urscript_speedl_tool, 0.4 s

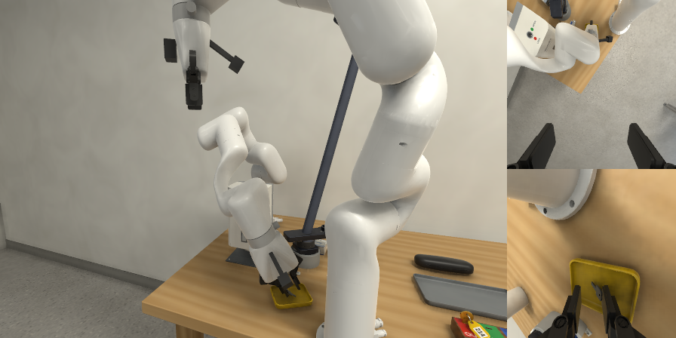R 95 400 583, 46 88 8, -87 47 -15, 28. L -127 -64 528, 0 100 0, 23 0 -97, 89. Camera 445, 0 15 99, 100 0 0

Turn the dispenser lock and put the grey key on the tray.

speedl(in_tool([-0.002, -0.028, -0.092, 0.00, 0.00, 0.00]), a=5) # right
rq_move(53) # right
speedl(in_tool([0.000, 0.000, 0.000, 0.00, 0.00, 0.00]), a=5) # left
rq_move(0) # left
